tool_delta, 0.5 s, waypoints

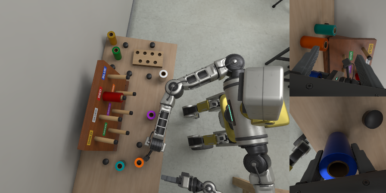R 52 1166 -8, 0 100 0, -93 0 36, 52. L 99 1034 -173, -94 31 15, -27 -93 25, 70. Base. Camera 1228, 0 97 23, 100 0 0

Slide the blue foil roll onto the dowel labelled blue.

R475516443487503500495 L500500500500500500500
